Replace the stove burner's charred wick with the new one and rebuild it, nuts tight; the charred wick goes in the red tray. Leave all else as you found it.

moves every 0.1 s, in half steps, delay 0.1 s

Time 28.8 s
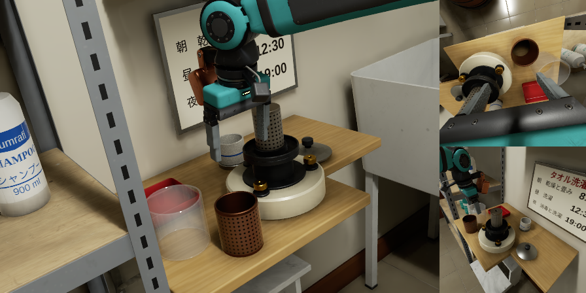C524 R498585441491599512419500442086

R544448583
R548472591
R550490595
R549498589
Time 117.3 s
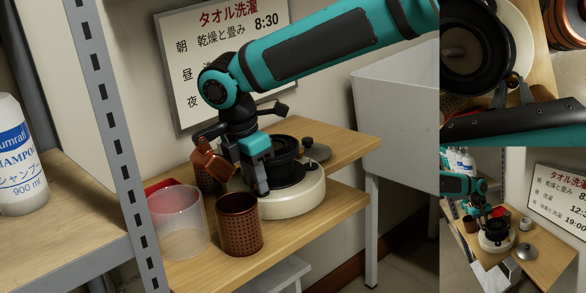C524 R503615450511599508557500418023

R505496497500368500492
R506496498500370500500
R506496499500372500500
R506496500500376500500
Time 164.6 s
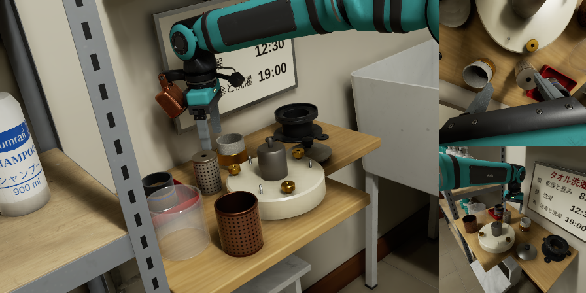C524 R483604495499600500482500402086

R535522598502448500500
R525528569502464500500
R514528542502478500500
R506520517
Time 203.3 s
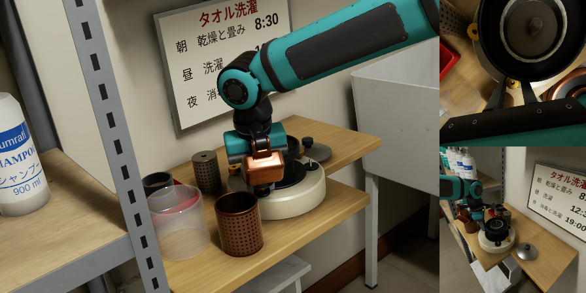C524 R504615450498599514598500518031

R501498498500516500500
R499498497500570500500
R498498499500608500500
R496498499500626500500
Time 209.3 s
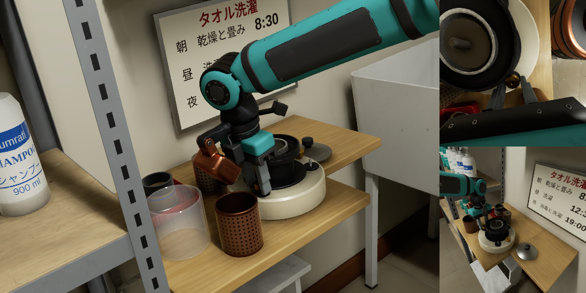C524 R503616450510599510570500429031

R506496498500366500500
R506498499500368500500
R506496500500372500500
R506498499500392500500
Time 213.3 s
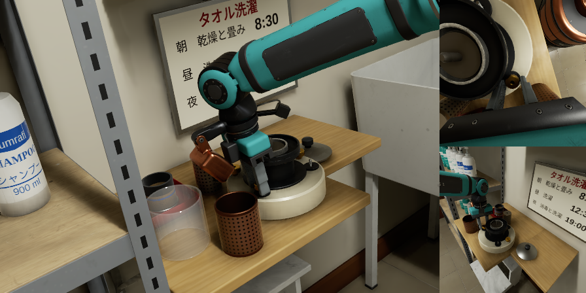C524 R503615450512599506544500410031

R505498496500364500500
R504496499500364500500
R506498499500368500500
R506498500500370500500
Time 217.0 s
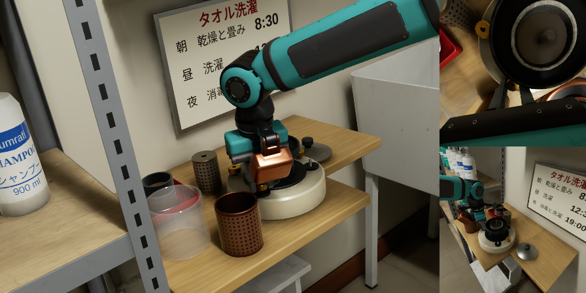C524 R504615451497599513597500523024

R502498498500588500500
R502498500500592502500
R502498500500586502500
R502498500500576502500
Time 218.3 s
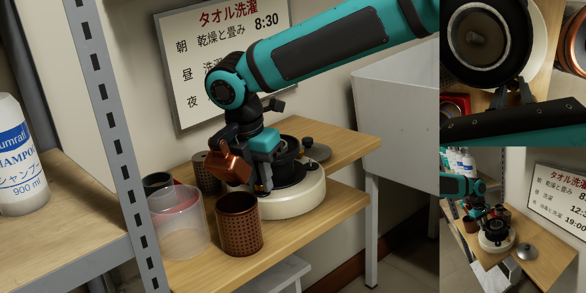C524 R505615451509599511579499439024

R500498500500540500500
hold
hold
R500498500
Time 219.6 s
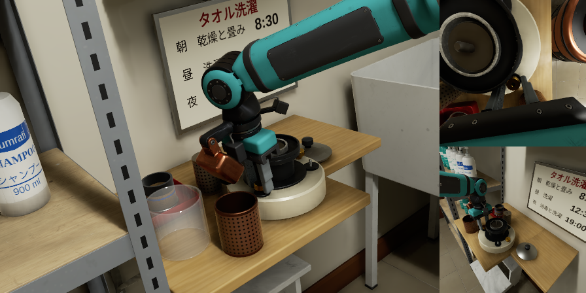C524 R504615451511599509565500424034

R501422498
R505406504499500502500
R512406513497500503500
R525422532495500506500
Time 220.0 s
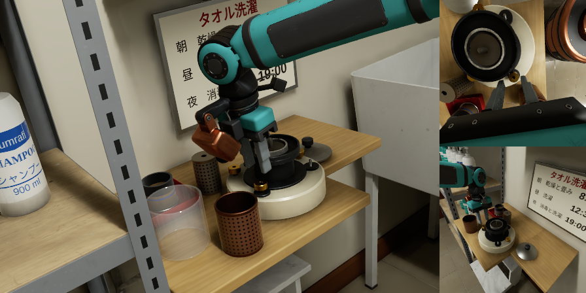C524 R505602451510599509565500424034

R543440555492498509500
R558460573490496512500
R568476587487496515500
R573494593486496517506
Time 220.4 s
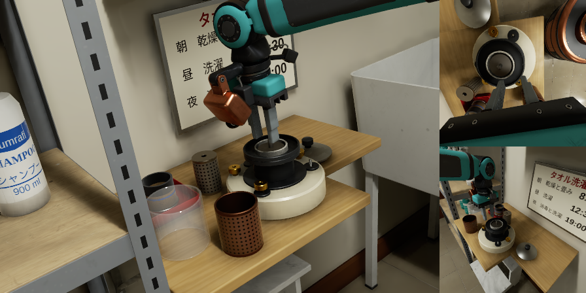C524 R512592461505600504566500425034

R572514593485496516500
R570526590487496515500
R565530583488496513500
R554526571491498510500
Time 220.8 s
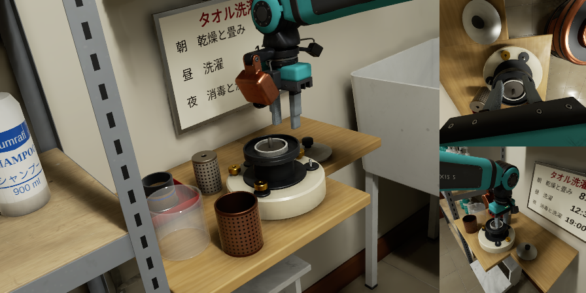C524 R524595477495600495568500427040

R542520552493498507500
R527512533496500504500
hold
R506500505
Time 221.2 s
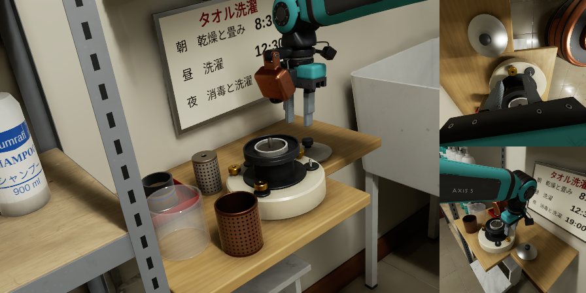C524 R530598486490599490568500427040

hold
R501498499
hold
hold
hold
R500498497
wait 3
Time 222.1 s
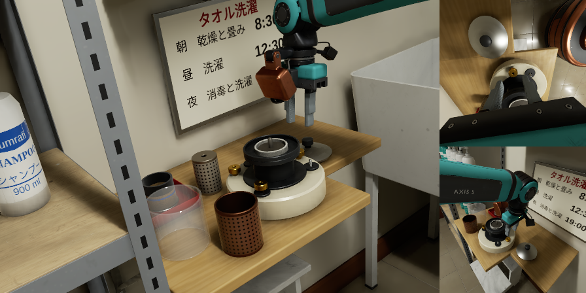C524 R531599486490599490568499427040

R498516496
R497534494501498501500
R494556492
R494566492
R494564492
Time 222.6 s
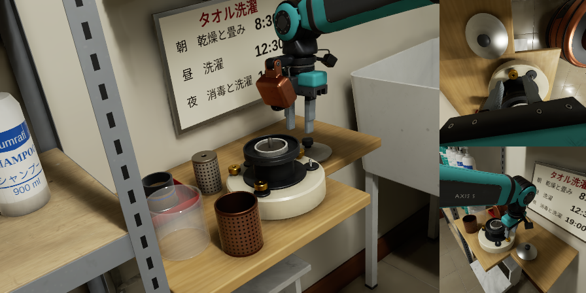C524 R530604486490599491569500428040

R496554493
R497540494
R497530494
R498518496
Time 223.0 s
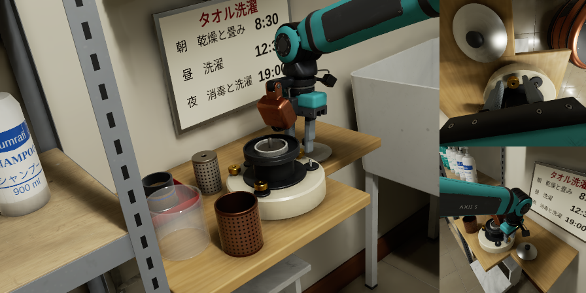C524 R529614485490599491569500428040

hold
hold
hold
R501496499500500500473
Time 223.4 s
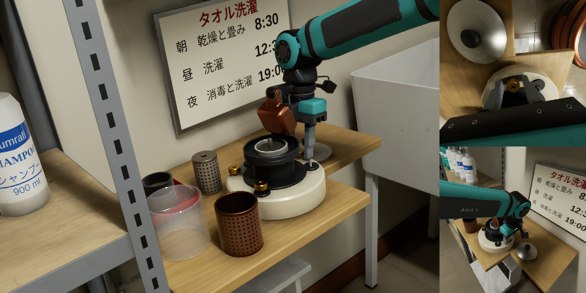C524 R529617484490599491569500428040

hold
R501498499
hold
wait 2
R501482499
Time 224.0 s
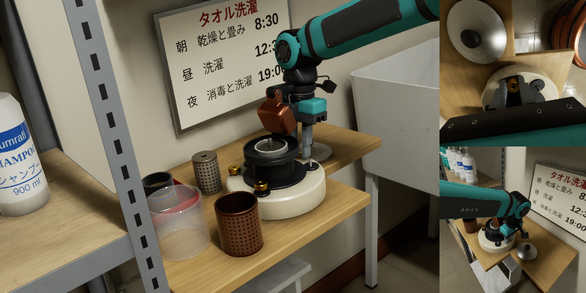C524 R529617484490599491569500428025

R501466496
R507456481500494500500
R512460464500488500500
R519472446500480500500
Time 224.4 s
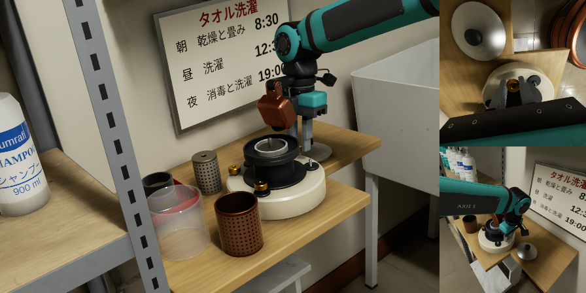C524 R529612483490599490570500429025

R522486436500478500500
R519500441500480500500
R513508457500486500500
R507508477
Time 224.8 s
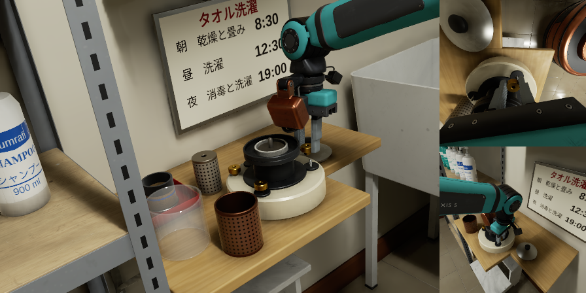C524 R533610473491599490578500438025

R504504489497496500500
hold
hold
hold
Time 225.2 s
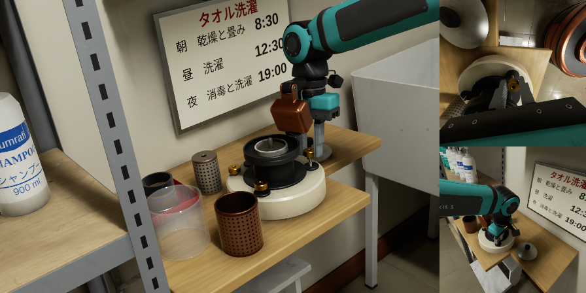C524 R533611471492599488580500440025

R500506500
R500512500
R500518500
R502518499503500500500
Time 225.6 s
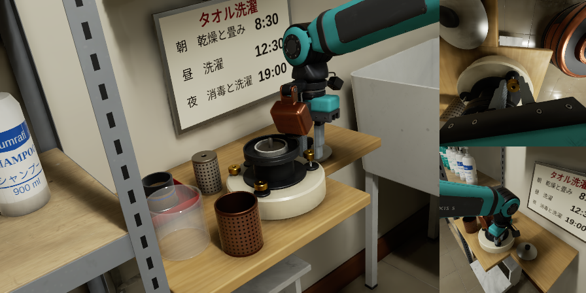C524 R533613471492599488580499440025

R502512499
hold
R502500499500500500500
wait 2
R503500498500546500500
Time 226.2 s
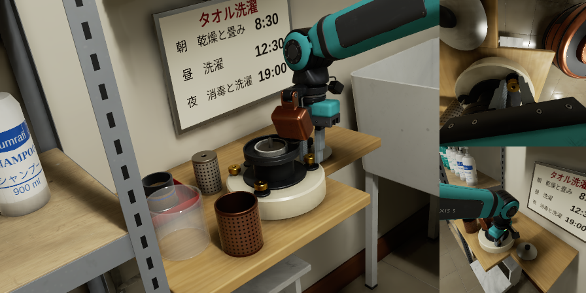C524 R533615471492599489580500440025

R504500495500592500500
R503498495500624500500
R504498493500632500500
R504498493500630500500
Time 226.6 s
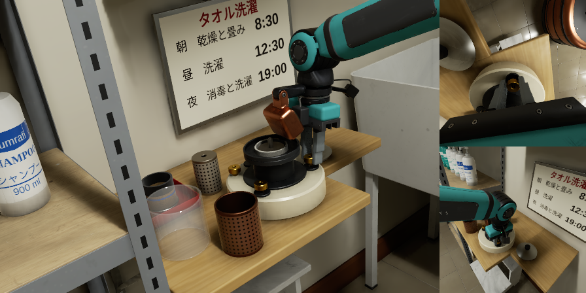C524 R533615471487599495540500408025

R502498492500628500500
R501498492500626500500
R501498492500624500500
R500498494500604500500
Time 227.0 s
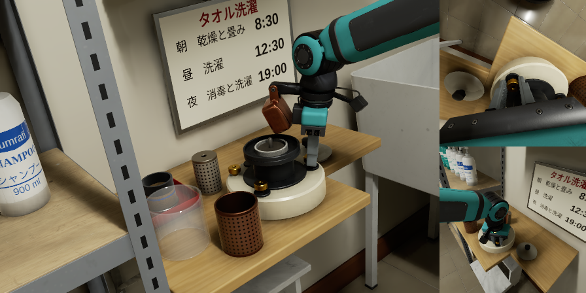C524 R533615471487599504474500403025

R502498495500566500500
R502498496500512500510
R503498497500454500506
R503498500500410500500
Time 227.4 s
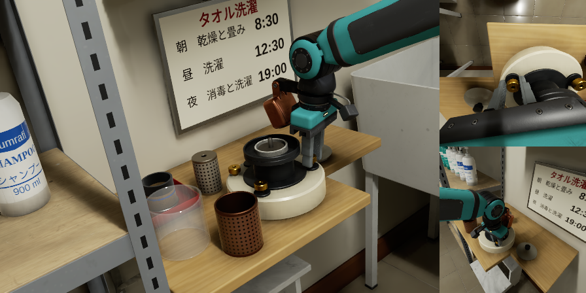C524 R533615470489599509438500422033

R502498503500386500500
R502498504500378500500
R501498502500374500500
R500498502498370500500
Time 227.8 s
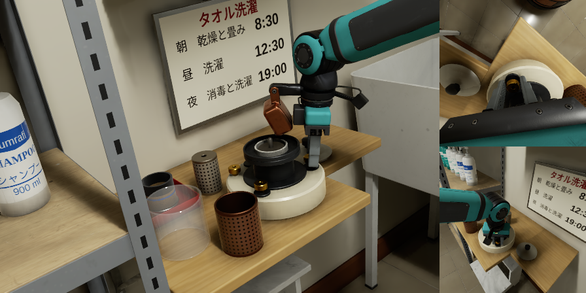C524 R533615470486599502489500401031

R500498504498366500500
R499498504500366500500
R499498502500400500500
R500496500500448500485
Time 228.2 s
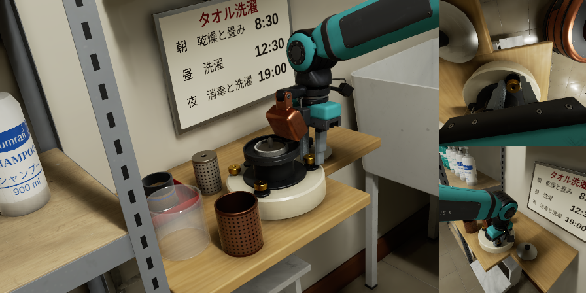C524 R533615471490599491570500428031

R502498496500516500500
R502498496500576500500
R503498495500616500500
R504498493500632500500
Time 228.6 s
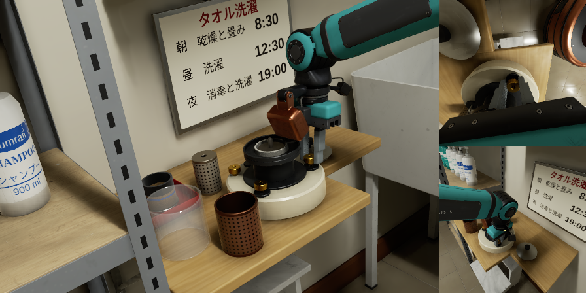C524 R533615471489599492561500421025

R503498492500634500500
R503498493500630500500
R501498492500628500500
R500498494500626500500
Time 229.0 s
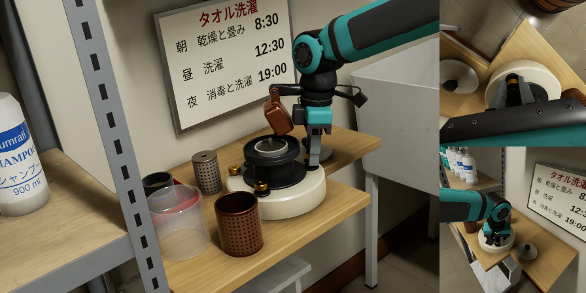C524 R533615471487599502487500401025

R501498494500612502500
R500498496501574502500
R502498496500526500510
R503498497500466500506
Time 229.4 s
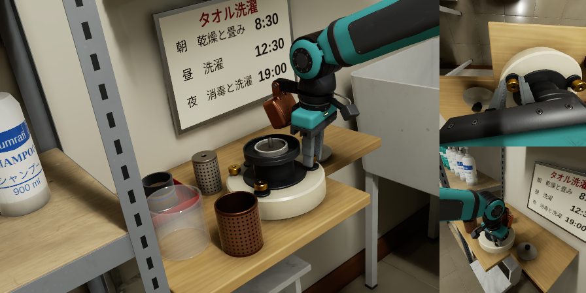C524 R533615470489599509436500424025

R503498500500418500500
R501498502500390500500
R502498504500378500500
R501498504500374500500
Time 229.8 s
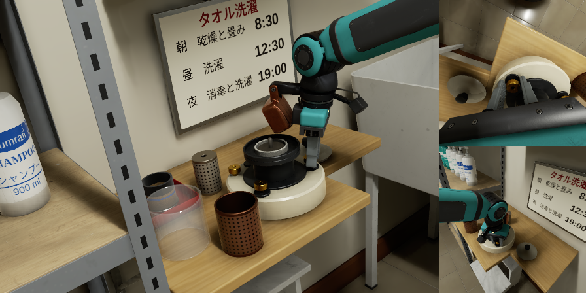C524 R534615470487599505468500405031

R500498502498370500500
R500498502498368500500
R497498503500366500500
R499500502500392500500
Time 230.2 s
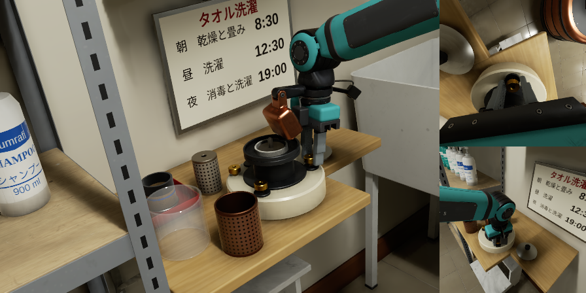C524 R533615471488599493551500414031

R499498502499436502485
R501498499499502501500
R503498497500566500500
R503498495500610500500
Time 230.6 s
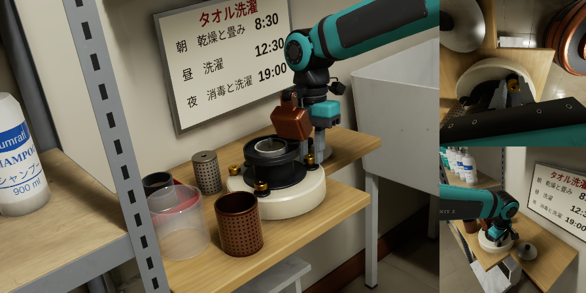C524 R533615471491599489577500437025

R503498494500628500500
R503498492500632500500
R503498493500630500500
R502498492500628500500
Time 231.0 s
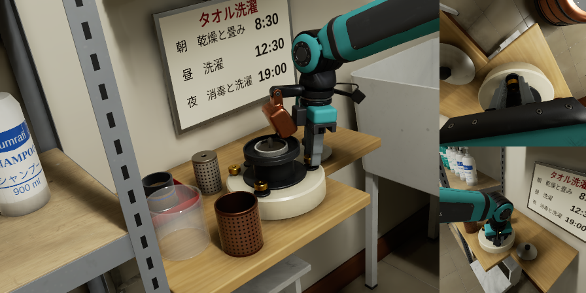C524 R533615471486599499510500401025

R502498494500626500500
R501498494500618500500
R500498494500584500500
R501498495500538500510
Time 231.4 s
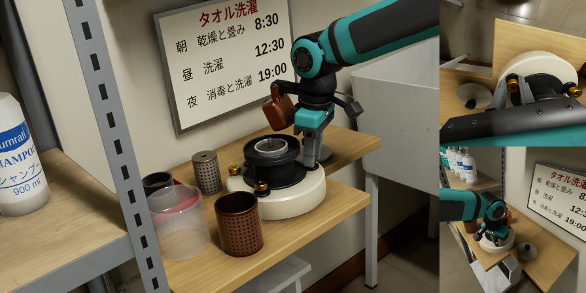C524 R533615470489599508442500418025

R503498498500476500506
R503496500500426500500
R502498503500394500500
R502498503500380500500
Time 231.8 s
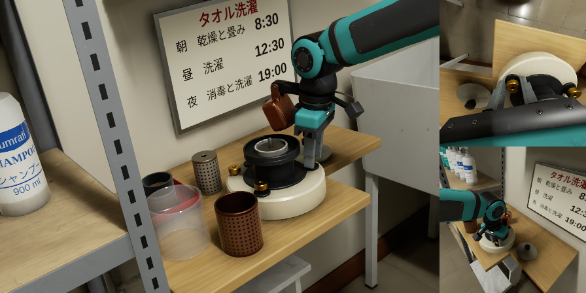C524 R533615470488599506456500410031

R501498504500374500500
R500498502498370500500
R500498504498368500500
R497498504500366500500
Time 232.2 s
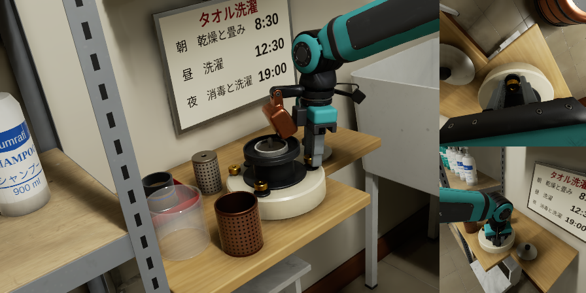C524 R533615471487599496529500404031

R499498502500384500500
R498496499500426500500
R501496499500488500485
R503498497500554500500
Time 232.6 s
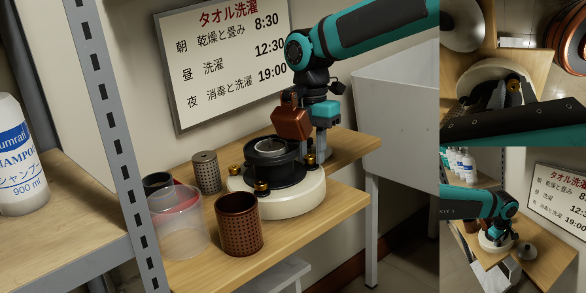C524 R533615471491599489578500438031

R505498496500602500500
R503498494500626500500
R505498494500632500500
R503498493500632500500
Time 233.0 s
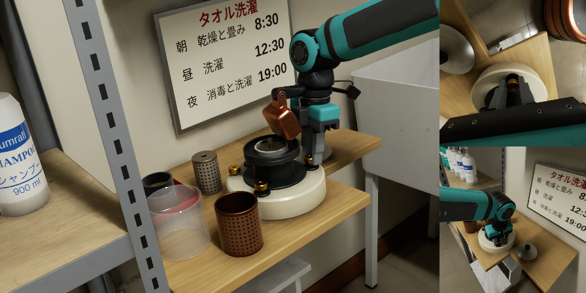C524 R533615471487599496533500406025

R502498492500630500500
R500498492500626500500
R501498494500622500500
R500498494500590500500
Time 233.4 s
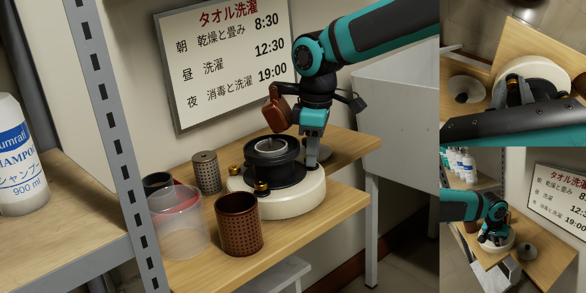C524 R533615470488599506459500409025

R502498495500548500510
R502498496500488500506
R504498499500434500500
R503498503500398500500
